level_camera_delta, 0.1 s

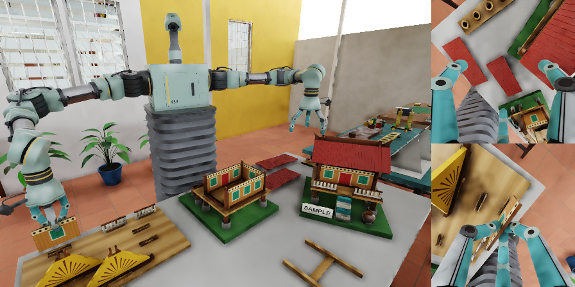R -483 424 511, 1 100 0, -63 0 77, 2, tips 0 -13 146, 5 4 145, -6 4 146. L 422 267 958, 1 100 0, 61 0 -79, 134, tips 0 75 147, 65 -38 147, -65 -37 147. Base. Camera 530, -1 33 94, 100 2 0

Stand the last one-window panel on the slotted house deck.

R538479510500486500498t500512494i485491490m515491490 L500500500500500500501t500500500i499500500m500500500
